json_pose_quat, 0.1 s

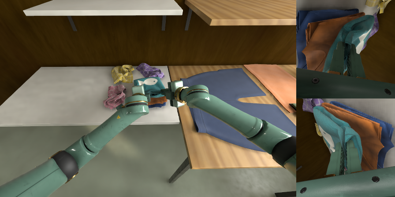R 621 -79 842, 69 47 -56, -55 -16 -82, 7. L 605 34 841, 83 -2 -56, 56 15 82, 7. Base. Head 0 48. Camera 189 0 1269, 67 0 -74, 0 -100 0
{"right": {"position": [0.621, -0.079, 0.842], "rotation": [0.435, -0.741, 0.479, -0.182], "gripper": 0.007}, "left": {"position": [0.605, 0.034, 0.841], "rotation": [0.362, 0.580, 0.667, 0.297], "gripper": 0.007}, "base": [0.000, 0.000, 0.000], "head": [0.002, 0.836]}

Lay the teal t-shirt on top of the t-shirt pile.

{"right": {"position": [0.616, -0.080, 0.833], "rotation": [0.430, -0.743, 0.482, -0.177], "gripper": 0.008}, "left": {"position": [0.602, 0.033, 0.831], "rotation": [0.359, 0.581, 0.669, 0.293]}}
